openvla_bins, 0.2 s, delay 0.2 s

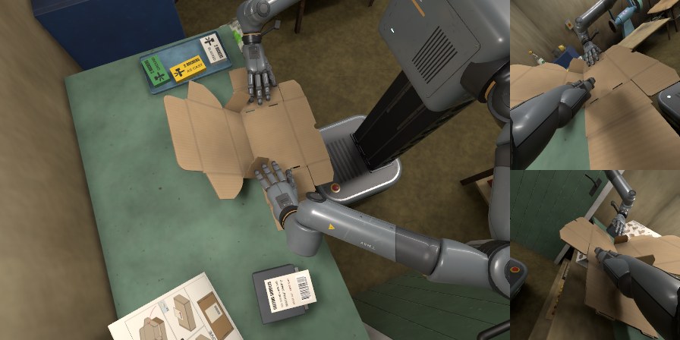R 17 -301 1025, 2 52 85, 11 85 -52, 29, tips 58 103 74, 33 143 96, 6 154 101, -22 143 97. L 77 81 843, -3 20 98, 40 90 -17, 28, tips 58 -103 74, 33 -144 95, 6 -151 104, -22 -142 101. Base. Camera 1657, -1 -29 -96

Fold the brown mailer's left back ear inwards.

128 128 128 128 128 128 36 128 128 128 128 128 128 128 127 128 128 128 128 138 139 127 140 120 120 74 128 128 128 128 128 128 128 129 128 128 128 128 128 128 128
